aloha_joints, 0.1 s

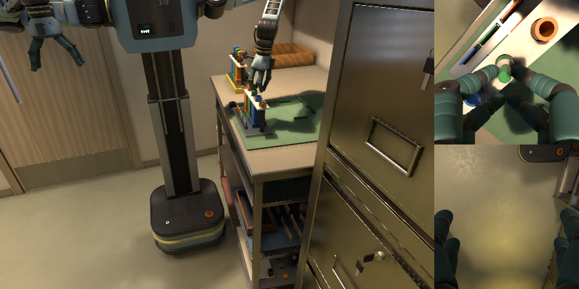R joints 101 94 -77 136 -73 107 134, 303 -329 1209, 0 0 -100, 0 100 0, 112, tips 19 -66 131, 19 66 131, -19 66 131, -19 -66 131. L joints 41 108 -66 136 -90 64 160, 268 359 1025, -7 -10 -99, -65 76 -3, 12, tips 18 12 131, 19 -16 131, -19 -8 131, -19 8 130. Torso joints 840. Base. Camera 1253 -18 1402, -84 16 -52, 22 97 -6
[0.710, 1.888, -1.151, 2.377, -1.570, 1.118, 2.796, 0.11, 0.018, 0.012, 0.131, 0.019, -0.016, 0.131, -0.019, -0.008, 0.131, -0.019, 0.008, 0.130, 1.757, 1.645, -1.348, 2.378, -1.277, 1.860, 2.346, 1.00, 0.019, -0.066, 0.131, 0.019, 0.066, 0.131, -0.019, 0.066, 0.131, -0.019, -0.066, 0.131, 0.840, 0.000, 0.000, 0.000]

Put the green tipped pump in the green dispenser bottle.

[0.737, 1.922, -1.119, 2.387, -1.516, 1.153, 2.771, 0.26, 0.018, 0.021, 0.131, 0.019, -0.023, 0.131, -0.019, -0.019, 0.131, -0.019, 0.019, 0.130, 1.757, 1.646, -1.348, 2.378, -1.277, 1.860, 2.345, 1.00, 0.019, -0.066, 0.131, 0.019, 0.066, 0.131, -0.019, 0.066, 0.131, -0.019, -0.066, 0.131, 0.840, 0.000, 0.000, 0.000]
